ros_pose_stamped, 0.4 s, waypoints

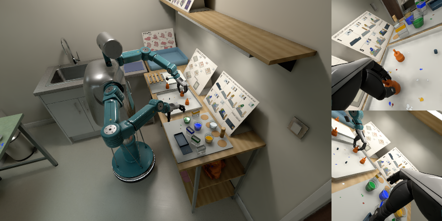R 402 -345 1072, 19 7 -98, 92 33 21, 96, tips 15 -12 123, 21 106 124, 4 106 125. L 585 43 953, -2 -2 -100, -70 71 0, 20, tips 16 -28 124, 20 -63 126, 4 -63 125. Base. Camera 169 -1118 1832, 16 73 -66, 96 -27 -6
right_pose: {position: {x: 0.4025, y: -0.3445, z: 1.0721}, orientation: {x: 0.573, y: 0.813, z: 0.085, w: 0.059}}
right_gripper: {position: 0.0960}
right_thumb: {thumb_x: 0.0150, thumb_y: -0.0120, thumb_z: 0.1231}
right_index: {index_x: 0.0212, index_y: 0.1056, index_z: 0.1243}
right_middle: {middle_x: 0.0041, middle_y: 0.1063, middle_z: 0.1253}
left_pose: {position: {x: 0.5853, y: 0.0430, z: 0.9533}, orientation: {x: 0.381, y: -0.924, z: 0.004, w: 0.011}}
left_gripper: {position: 0.0198}
left_thumb: {thumb_x: 0.0155, thumb_y: -0.0282, thumb_z: 0.1242}
left_index: {index_x: 0.0204, index_y: -0.0627, index_z: 0.1256}
left_middle: {middle_x: 0.0039, middle_y: -0.0633, middle_z: 0.1251}
base: {forward: 0.0000, left: 0.0000, turn_left: 0.000}

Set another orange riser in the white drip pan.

right_pose: {position: {x: 0.4024, y: -0.3442, z: 1.0721}, orientation: {x: 0.575, y: 0.812, z: 0.085, w: 0.058}}
left_pose: {position: {x: 0.5853, y: 0.0430, z: 0.9474}, orientation: {x: 0.381, y: -0.924, z: 0.005, w: 0.010}}
left_gripper: {position: 0.0048}
left_thumb: {thumb_x: 0.0175, thumb_y: -0.0489, thumb_z: 0.1179}
left_index: {index_x: 0.0198, index_y: -0.0472, index_z: 0.1204}
left_middle: {middle_x: 0.0039, middle_y: -0.0573, middle_z: 0.1229}
base: {forward: -0.0004, left: 0.0005, turn_left: 0.000}
